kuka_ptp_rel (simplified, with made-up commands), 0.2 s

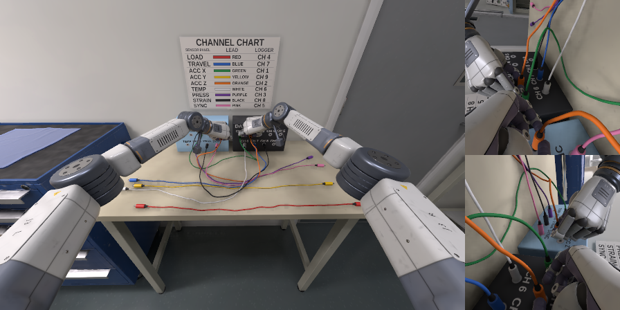R joints 90 16 -80 41 111 -48 -94, 820 -82 97, 70 3 -71, -5 100 0, 9, tips 18 30 106, 18 65 108, 7 43 74, -10 40 66, -21 39 60. L joints 87 19 -78 56 91 -41 -72, 803 53 88, 73 4 -68, -5 100 0, 2, tips 17 -34 107, 19 -56 107, 7 -45 63, -11 -44 55, -22 -42 50. Torso joints 558. Base. Head 0 34. Camera 138 0 439, 83 0 -55, 0 -100 0

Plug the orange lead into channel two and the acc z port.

R: PTP_REL {A1 0.01, A2 -0.05, A3 0.00, A4 -0.06, A5 0.00, A6 -0.01, A7 -0.01}
R: GRIP(9.8)
L: PTP_REL {A1 0.18, A2 -0.90, A3 0.16, A4 -1.76, A5 0.09, A6 -0.41, A7 -0.05}
L: GRIP(0.0)
L: SET_thumb({thumb_x 0.1, thumb_y 1.0, thumb_z 0.5})
L: SET_index({index_x 0.0, index_y -1.0, index_z 0.9})
